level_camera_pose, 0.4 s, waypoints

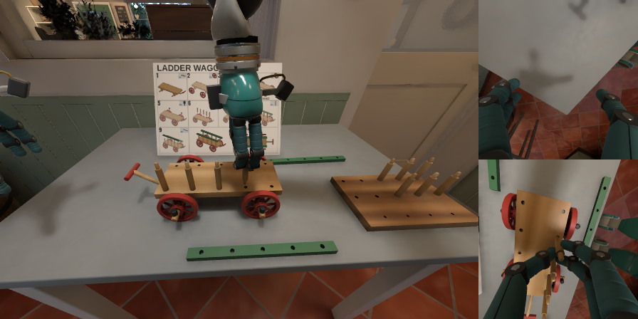R 6 175 240, 5 100 -5, 29 -6 -95, 0, tips 0 -9 145, 12 11 147, -12 2 144. L -396 169 223, 0 100 1, 58 0 -82, 118, tips 0 69 145, 12 -67 147, -12 -67 147. Base. Head -3 36. Camera 1051, 0 58 81, 100 0 0
R502544310505600495529494405000t500500500i500500500m500500500 L401542306500600501558500418118t500500500i500500500m500500500 B500500500 E500500

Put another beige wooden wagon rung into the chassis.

R502545310505600494530493405000t500507497i500487494m500499500
